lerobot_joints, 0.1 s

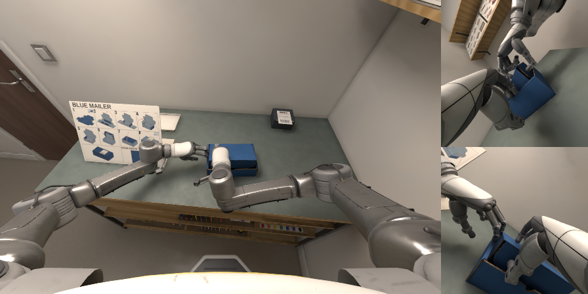R joints 45 26 -90 109 -19 -93 102, 554 12 97, 44 0 -90, 90 0 44, 28, tips 15 20 123, 17 81 123, 6 48 81, -11 44 71. L joints 30 43 -58 76 -29 39 56, 593 95 63, 27 -57 -77, 0 80 -60, 52, tips 13 -17 134, 25 -85 135, 7 -85 135, -11 -43 71. Torso joints 867. Base. Head 0 50. Camera 129 1 701, 64 0 -77, 0 -100 0
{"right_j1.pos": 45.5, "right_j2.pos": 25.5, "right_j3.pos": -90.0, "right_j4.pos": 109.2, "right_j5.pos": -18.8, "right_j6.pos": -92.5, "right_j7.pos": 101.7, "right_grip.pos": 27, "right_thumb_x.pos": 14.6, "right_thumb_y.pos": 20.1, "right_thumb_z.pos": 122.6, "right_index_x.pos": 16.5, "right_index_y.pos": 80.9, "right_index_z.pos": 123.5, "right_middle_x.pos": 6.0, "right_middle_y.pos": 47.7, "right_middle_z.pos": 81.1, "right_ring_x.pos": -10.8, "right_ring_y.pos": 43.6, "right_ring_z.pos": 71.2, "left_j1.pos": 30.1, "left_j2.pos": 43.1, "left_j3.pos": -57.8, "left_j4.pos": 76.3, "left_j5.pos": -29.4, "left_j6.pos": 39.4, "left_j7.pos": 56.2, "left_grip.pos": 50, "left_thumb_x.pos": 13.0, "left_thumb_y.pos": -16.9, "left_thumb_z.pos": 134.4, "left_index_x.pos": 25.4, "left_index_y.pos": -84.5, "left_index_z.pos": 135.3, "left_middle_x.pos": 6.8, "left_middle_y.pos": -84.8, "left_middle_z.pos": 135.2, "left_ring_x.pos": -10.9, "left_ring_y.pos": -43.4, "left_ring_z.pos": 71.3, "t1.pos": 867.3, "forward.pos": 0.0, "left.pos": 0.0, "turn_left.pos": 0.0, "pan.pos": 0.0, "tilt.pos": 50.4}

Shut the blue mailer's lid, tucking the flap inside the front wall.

{"right_j1.pos": 45.8, "right_j2.pos": 25.8, "right_j3.pos": -89.7, "right_j4.pos": 109.9, "right_j5.pos": -16.0, "right_j6.pos": -92.4, "right_j7.pos": 101.5, "right_grip.pos": 12, "right_thumb_x.pos": 15.3, "right_thumb_y.pos": 25.1, "right_thumb_z.pos": 122.1, "right_index_x.pos": 16.3, "right_index_y.pos": 80.4, "right_index_z.pos": 123.4, "right_middle_x.pos": 6.9, "right_middle_y.pos": 46.4, "right_middle_z.pos": 80.7, "right_ring_x.pos": -10.8, "right_ring_y.pos": 43.6, "right_ring_z.pos": 71.2, "left_j1.pos": 30.5, "left_j2.pos": 43.0, "left_j3.pos": -58.8, "left_j4.pos": 75.6, "left_j5.pos": -30.4, "left_j6.pos": 38.7, "left_j7.pos": 56.4, "left_grip.pos": 35, "left_thumb_x.pos": 13.4, "left_thumb_y.pos": -16.9, "left_thumb_z.pos": 134.5, "left_index_x.pos": 24.3, "left_index_y.pos": -62.4, "left_index_z.pos": 130.5, "left_middle_x.pos": 6.9, "left_middle_y.pos": -85.9, "left_middle_z.pos": 135.7, "left_ring_x.pos": -10.9, "left_ring_y.pos": -43.4, "left_ring_z.pos": 71.4, "t1.pos": 867.4, "forward.pos": 0.0, "left.pos": -0.1, "turn_left.pos": 0.0, "pan.pos": 0.0, "tilt.pos": 50.4}
